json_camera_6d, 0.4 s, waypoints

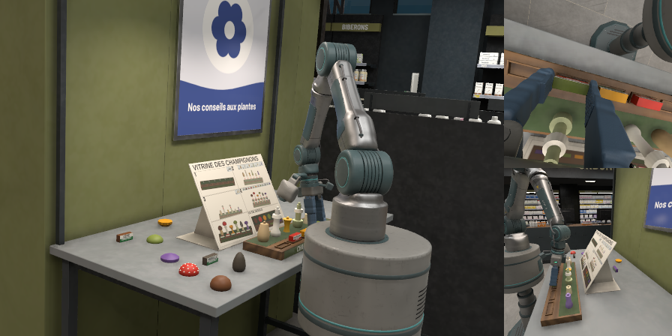R 217 199 1884, 9 100 0, -56 5 -83, 54. Base. Camera 569, 7 -98 -17
{"arm": {"position": [0.217, 0.199, 1.884], "rotation": [0.823, -0.072, -0.564, -0.562, 0.051, -0.826], "gripper": 0.054}, "base": [0.000, 0.000, 0.000]}

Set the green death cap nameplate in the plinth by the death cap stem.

{"arm": {"position": [0.215, 0.210, 1.886], "rotation": [0.823, -0.072, -0.564, -0.561, 0.051, -0.826], "gripper": 0.045}, "base": [0.000, 0.000, 0.000]}
